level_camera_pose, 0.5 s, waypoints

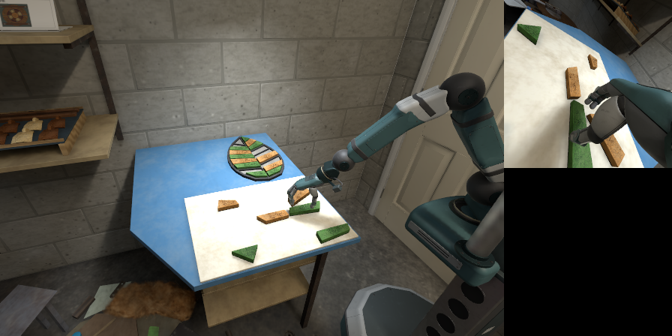R 211 649 755, -1 100 -2, -96 0 29, 60, tips 15 8 125, 21 84 126, 4 84 125. Base. Camera 711, 1 54 84, 100 -2 0
R553662439499600498404500529060t500500500i500500500m500500500 B500500500

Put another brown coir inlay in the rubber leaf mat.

R555662464498600496412500547061t500501500i500501500m500501500
